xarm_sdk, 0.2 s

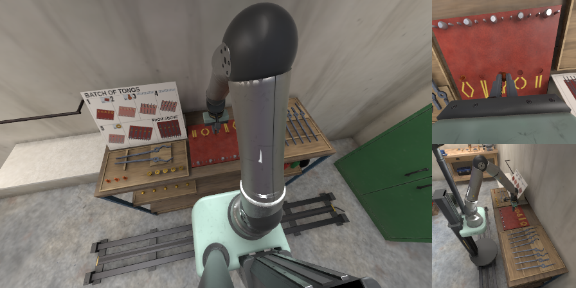R 444 53 94, 0 0 -100, 1 100 0, 9. Base. Camera 0 137 685, 52 -10 -85, -19 -98 0
arm.set_servo_cartesian([443.7, 52.9, 94.3, 179.9, -0.2, 179.5])
arm.set_gripper_position(67)
base.move(0.0, 0.0, 0.0)

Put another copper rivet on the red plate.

arm.set_servo_cartesian([459.1, 5.7, 86.6, 180.1, -0.1, 179.5])
arm.set_gripper_position(0)
